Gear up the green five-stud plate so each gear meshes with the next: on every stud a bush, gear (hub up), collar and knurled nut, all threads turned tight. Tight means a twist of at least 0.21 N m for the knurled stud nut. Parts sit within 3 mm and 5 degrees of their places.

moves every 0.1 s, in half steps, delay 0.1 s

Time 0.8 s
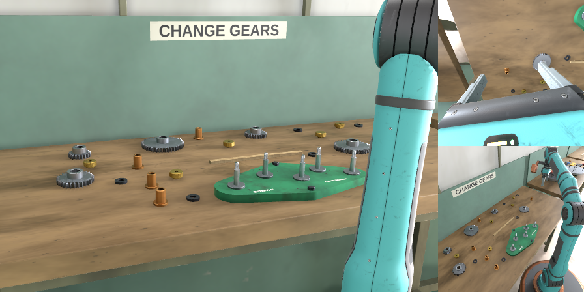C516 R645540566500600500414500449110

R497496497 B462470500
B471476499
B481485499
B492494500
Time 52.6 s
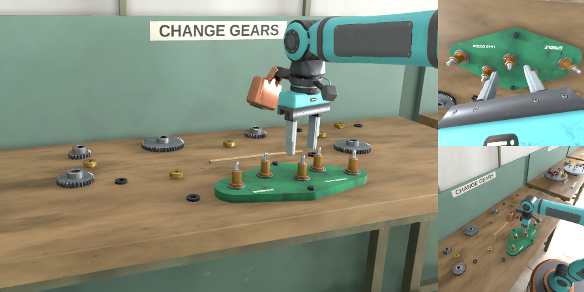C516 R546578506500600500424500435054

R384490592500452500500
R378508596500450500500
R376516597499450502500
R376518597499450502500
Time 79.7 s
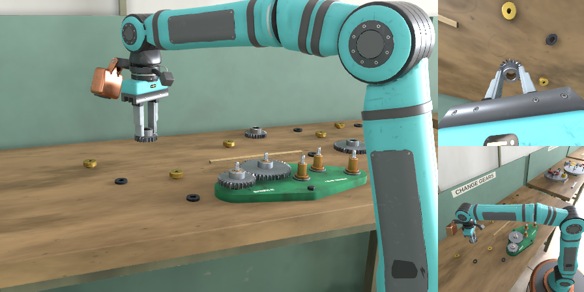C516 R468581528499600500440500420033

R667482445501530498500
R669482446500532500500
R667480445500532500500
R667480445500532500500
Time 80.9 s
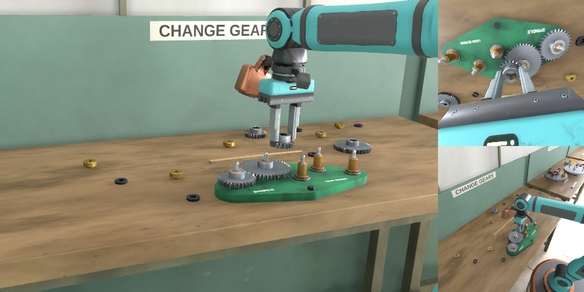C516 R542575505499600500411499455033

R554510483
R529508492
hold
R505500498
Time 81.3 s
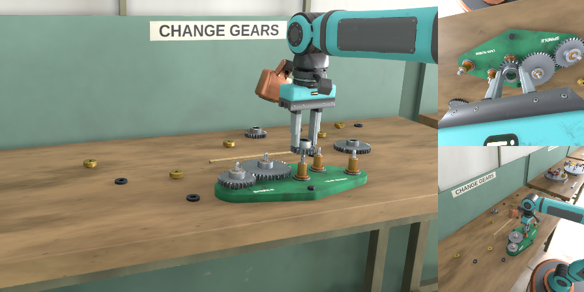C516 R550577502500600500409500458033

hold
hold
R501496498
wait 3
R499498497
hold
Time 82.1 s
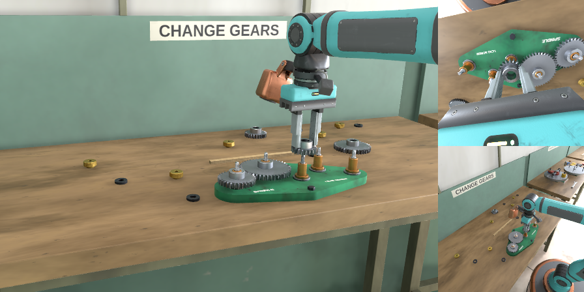C516 R551578502500600500409500458033

hold
hold
R501506498
R503514499
R503526499
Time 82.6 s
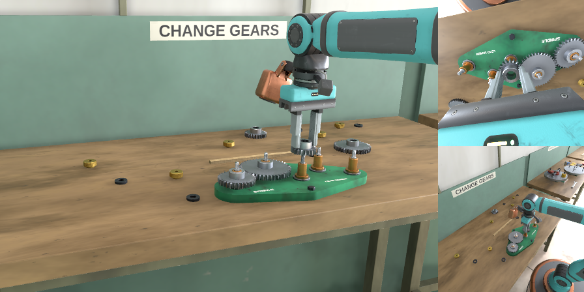C516 R550578502500600500409500458033

R501532498
R501534496
R501534498
R501536498
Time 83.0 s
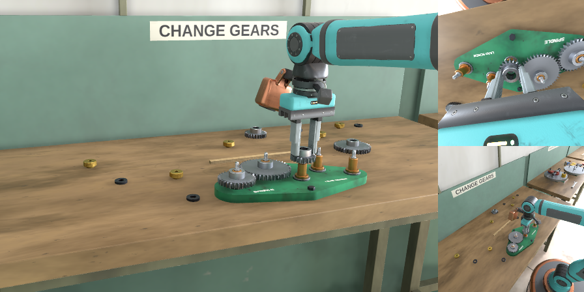C516 R550583502500600500409500458033

R501536498
R501532498
R501528498
hold
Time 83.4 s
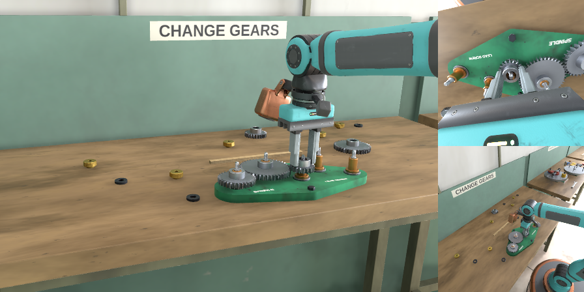C516 R550589502500600500409500458033

R501508498
hold
hold
R501500498500500500510
R501498498500500500520
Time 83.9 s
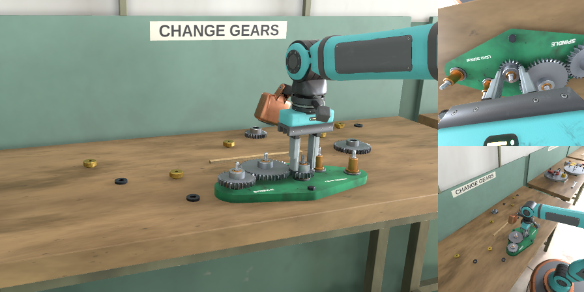C516 R550591502500600500409500458033

hold
hold
hold
hold
R503484499
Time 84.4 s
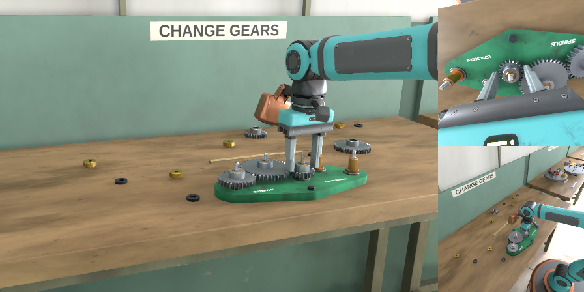C516 R550591502500600500409500458053

R503466499
R504436501
R511414511500498500500
R532422545500496500500
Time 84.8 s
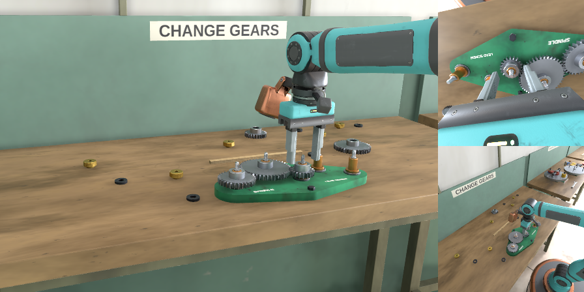C516 R551583503500600500410500457053

R557446580500496500500
R577480610500496500500
R587502624500496500500
R591516630501494498500
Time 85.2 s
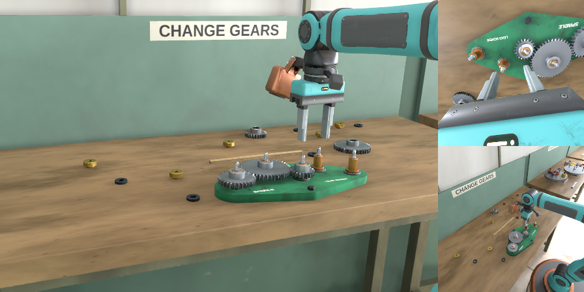C516 R560577518499600500410499455053

R593522631501494498500
R593526631501494498500
R593526631501494498500
R593526631501494498500
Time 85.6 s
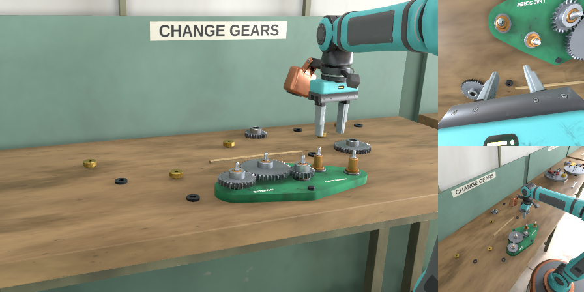C516 R574581539500600500412499452053

R593526631
R590526628503496499500
R584528619501496498500
R573530604501496498500
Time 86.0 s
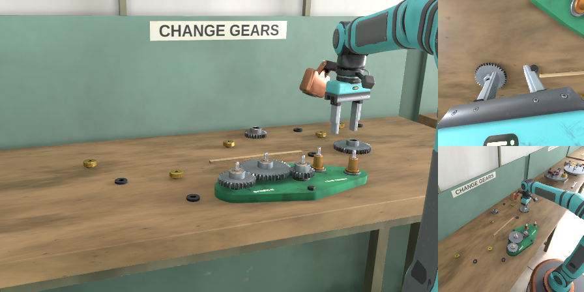C516 R588585559500600500413500450053

R560532584
R540528557
R524524533502498501500
R511514515
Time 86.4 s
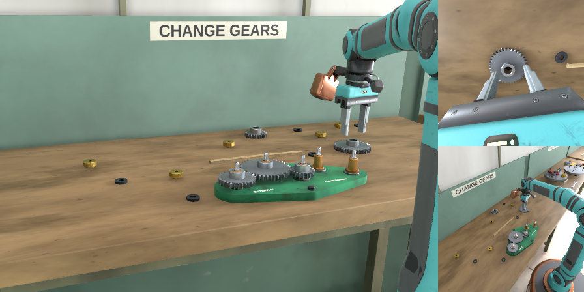C516 R596590570500600499414500449053

hold
hold
R499500497
hold
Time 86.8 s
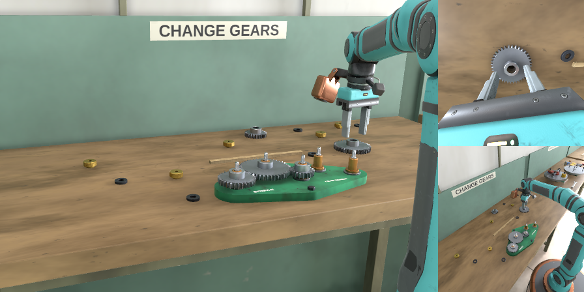C516 R597591572500600500414500449053

R499498497
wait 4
R497498497
hold
hold
hold
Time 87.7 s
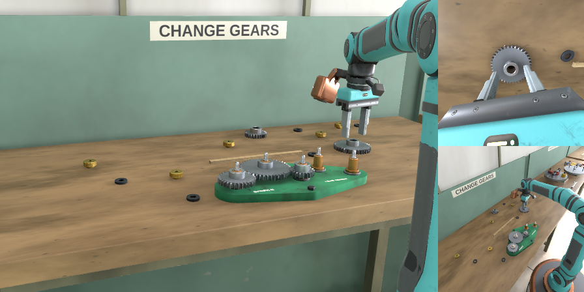C516 R597591572500600500414500449053

hold
R499510497
R499524497
R499532497
R499532497
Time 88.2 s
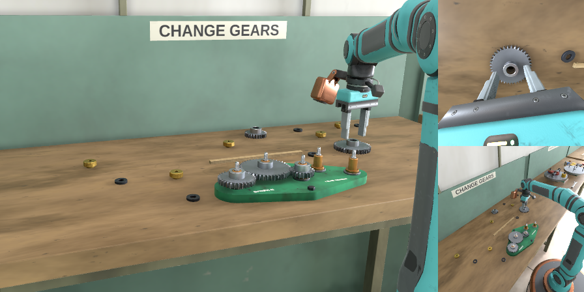C516 R596594571500600500414500449053

R499520497
R500510496
hold
R499500497501500498460
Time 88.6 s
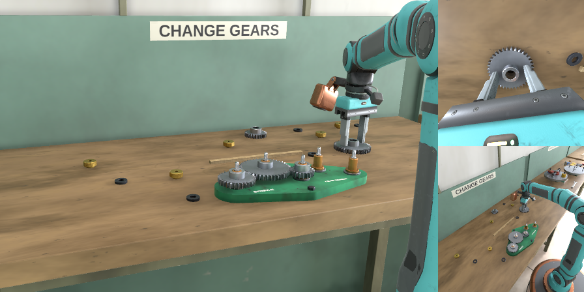C516 R596597571500600500414500449053

R499498497501500498460
R499498497500500500460
R499498497500500500467
hold
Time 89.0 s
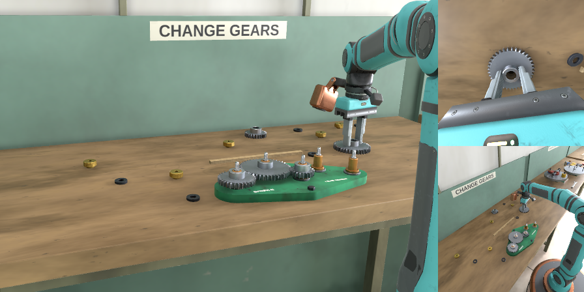C516 R596597571500600500414500449034

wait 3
R499484497
R498466495
R488436480500502500500
R477414461
R454410426500504500500
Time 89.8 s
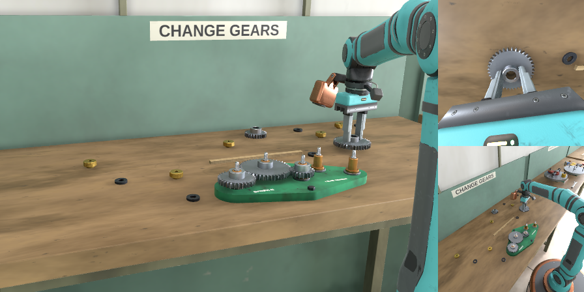C516 R596593570500600500414500449034

R435422397
R420440374500504500500
R415454366
R413460361500504500500
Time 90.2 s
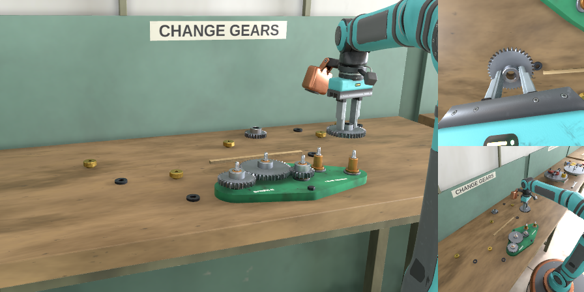C516 R586581555500600500413500451034

R413464361500504500500
R415468361
R419474367499504502500
R428482384
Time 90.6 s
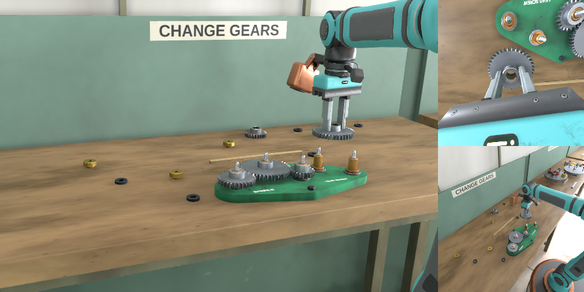C516 R572577533501600500412501453034

R439492403499504502500
R458502432
R474510457
R487508478
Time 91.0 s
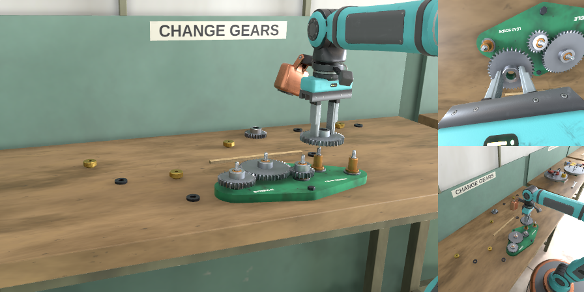C516 R562577518500600500411500454034

hold
hold
hold
hold
R501504498
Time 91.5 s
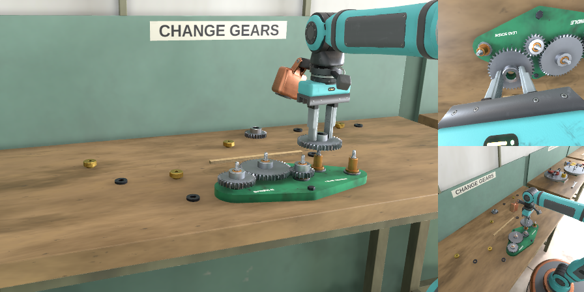C516 R562578517500600500411500454034

R501512498
R501522498
R501528498
R501532498
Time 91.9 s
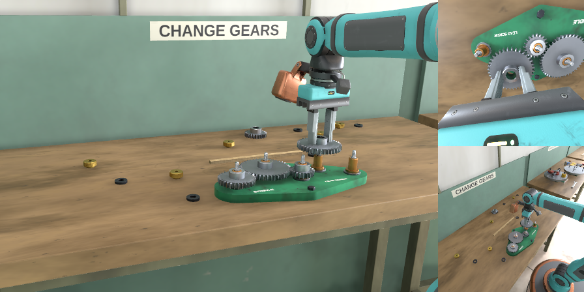C516 R562581517500600500411500454034

R501534498
R501534498
R501534498
R501530498
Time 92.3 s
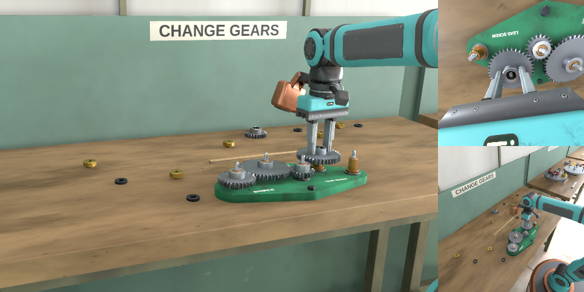C516 R562587517500600500411500454034

R501526498
R501520498
hold
hold
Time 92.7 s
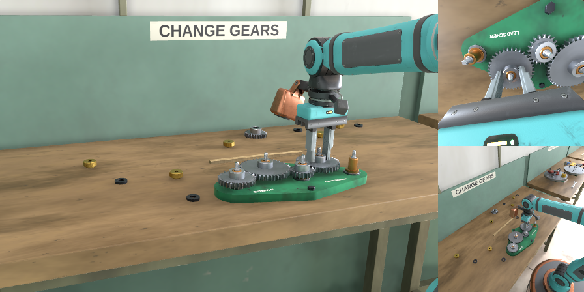C516 R562591517500600500411500454034

hold
R501500498500500500510
R501498498500500500520
hold
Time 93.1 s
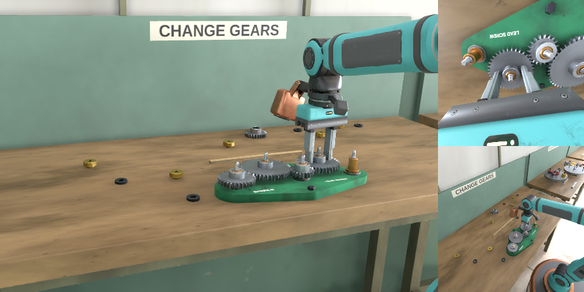C516 R562591517500600500411500454054

hold
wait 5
R503498499
hold
hold
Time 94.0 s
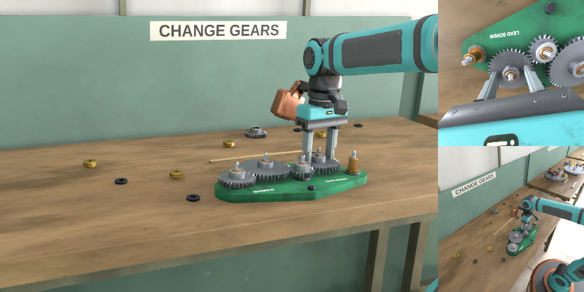C516 R562591517500600500411500454054

hold
R501484498500498500500
R501466498500496500500
R499434504500482500500
R494414515502468501500
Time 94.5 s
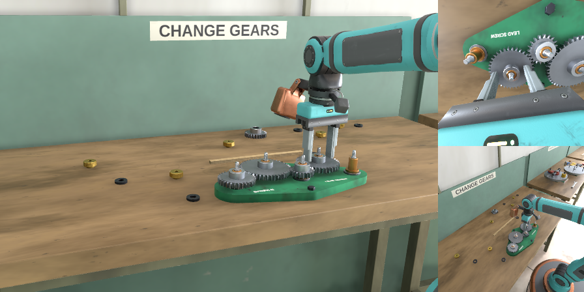C516 R562589517500600500411500454054

R480422557500454500500
R464448598500444500500
R452482634500438500500
R446506649500436500500
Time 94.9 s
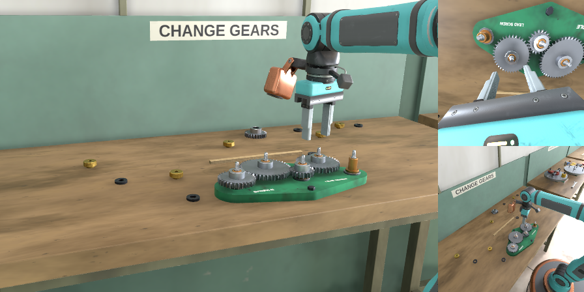C516 R559577523500600500423500436054

R445518652500436500500
R445522652500436500500
R445524652500436500500
R445526652502436501500
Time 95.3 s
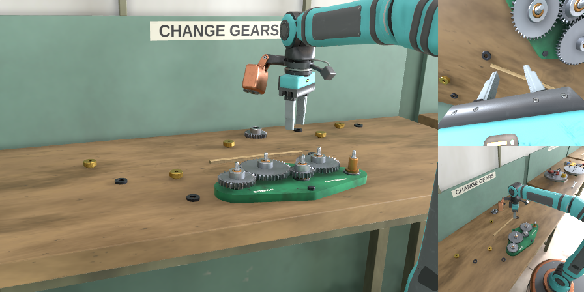C516 R550579548500600500450500413054

R444526654502436501500
R445526652502436501500
R446526649500438500500
R450526639500442500500
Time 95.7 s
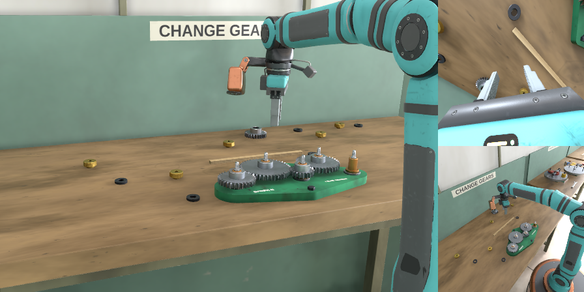C516 R540584575500600500488500401054

R457528621500452500500
R464528598502466501500
R474528565502480501500
R485524539
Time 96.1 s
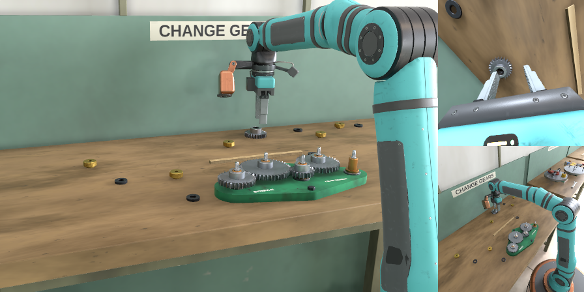C516 R533589594500600500514499401054

R493516519
hold
hold
hold
